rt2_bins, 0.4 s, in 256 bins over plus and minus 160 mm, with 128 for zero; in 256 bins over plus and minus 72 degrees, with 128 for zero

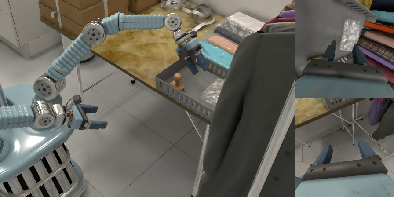R 445 158 764, 30 83 -47, 94 -34 0, 80. L 591 591 827, 70 2 -72, 72 3 70, 52. Camera 1187 -435 1738, -47 56 -68, 74 67 3

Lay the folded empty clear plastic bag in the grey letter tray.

0 128 128 128 128 128 128 38 95 126 176 128 128 128 114
